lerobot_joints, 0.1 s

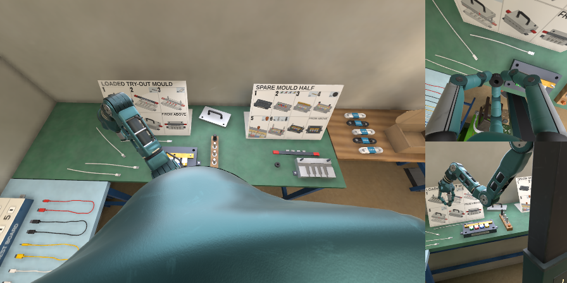R joints -25 31 97 23 -86 148, 536 258 214, 12 6 -99, -47 -88 -11, 20, tips 0 -18 151, 16 9 151, -16 9 151. Torso joints 795. Base. Camera 92 -16 821, 45 -11 -89, -24 -97 0
{"j1.pos": -24.7, "j2.pos": 30.7, "j3.pos": 96.5, "j4.pos": 23.2, "j5.pos": -85.7, "j6.pos": 148.3, "grip.pos": 13, "thumb_x.pos": 0.0, "thumb_y.pos": -17.6, "thumb_z.pos": 151.0, "index_x.pos": 15.7, "index_y.pos": 9.1, "index_z.pos": 151.2, "middle_x.pos": -16.0, "middle_y.pos": 9.2, "middle_z.pos": 151.1, "t1.pos": 795.1, "forward.pos": 0.0, "left.pos": 0.0, "turn_left.pos": 0.0}

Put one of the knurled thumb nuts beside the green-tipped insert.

{"j1.pos": -21.1, "j2.pos": 25.4, "j3.pos": 104.2, "j4.pos": 30.1, "j5.pos": -89.4, "j6.pos": 138.7, "grip.pos": 3, "thumb_x.pos": 0.0, "thumb_y.pos": 6.1, "thumb_z.pos": 137.2, "index_x.pos": -14.3, "index_y.pos": -5.9, "index_z.pos": 130.2, "middle_x.pos": 13.9, "middle_y.pos": -6.7, "middle_z.pos": 130.2, "t1.pos": 795.1, "forward.pos": 0.0, "left.pos": 0.0, "turn_left.pos": 0.0}
